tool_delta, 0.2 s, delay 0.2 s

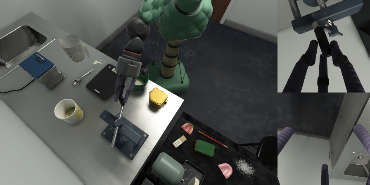R -185 348 964, 0 100 0, 15 0 -99, 102. L -82 473 235, -29 66 -69, 93 1 -38, 26. Camera 1648, -3 88 48, 100 3 0

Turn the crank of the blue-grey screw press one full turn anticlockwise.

R499502500500500500501 L478450530500499502474
